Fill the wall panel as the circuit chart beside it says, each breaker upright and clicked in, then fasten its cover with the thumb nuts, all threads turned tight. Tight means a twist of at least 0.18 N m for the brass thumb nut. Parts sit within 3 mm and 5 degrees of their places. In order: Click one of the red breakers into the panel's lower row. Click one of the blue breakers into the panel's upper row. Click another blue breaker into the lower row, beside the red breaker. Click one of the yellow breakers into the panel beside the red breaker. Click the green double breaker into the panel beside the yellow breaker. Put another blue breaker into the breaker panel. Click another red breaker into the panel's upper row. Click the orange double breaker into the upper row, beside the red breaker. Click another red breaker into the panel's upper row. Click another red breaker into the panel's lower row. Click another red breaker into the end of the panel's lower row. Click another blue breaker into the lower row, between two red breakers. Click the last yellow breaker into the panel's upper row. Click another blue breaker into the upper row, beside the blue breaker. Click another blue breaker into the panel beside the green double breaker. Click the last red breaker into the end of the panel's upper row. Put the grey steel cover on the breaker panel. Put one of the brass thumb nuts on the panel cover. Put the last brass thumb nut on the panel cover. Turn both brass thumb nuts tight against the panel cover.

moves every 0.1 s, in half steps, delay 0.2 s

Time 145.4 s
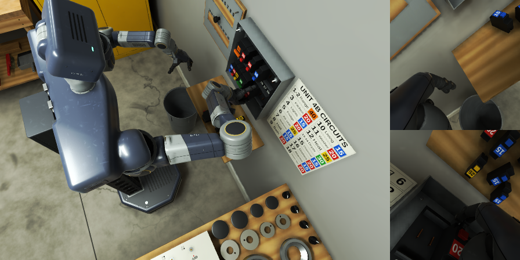C567 R573715391591501542500600498068t516503626i524587626m506586625r490543556l478542551e535650308 L489740442481598492411480460096t515512623i523396625m506394625r490460566l478461559e400701455

R492500494t501535497i499483499m500483497
R492500496t500501500i500500501m500499500
Rt500499500i500502500m500501500
R489500493t500498500i500502500m500502500
R479500488500498500500t500497501i500503500m500503500
R466500482500500500500t500492499i500511500m500512500r500499502l500499501
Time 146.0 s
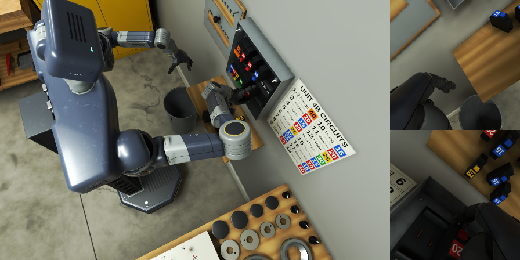C567 R573715391591501542500600497072t516501625i524588626m506588626r490543556l478542551e535650308 L489740442482598492411480460096t515512623i523396625m506394625r490460566l478461559e400701455

R451502468503504501500t500490498i500513499m500518500r500496504l501498505e499494496
R438506456506510504500i500513498r500499505l500499504
R442518437514526510500t499495498r500499503l501498504
R457530424524542515500r500501505l500499504
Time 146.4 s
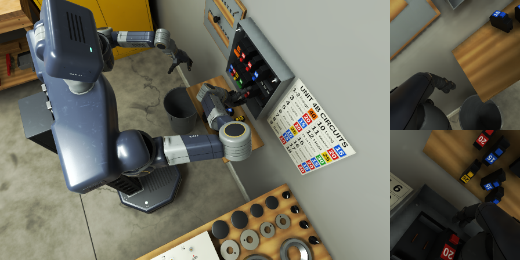C567 R566716388591501542499600498090t516494625i524599626m506599626r490542557l478541552e535649307 L489740442482598492411480460096t515512623i523396625m506394625r490460566l478461559e400701455

R469536418529552517500t500498500l501499504
R477538415531558517500
R481538420532560514500t500499500r500500502e505550471
R483536426534560512500l500500501e500548470
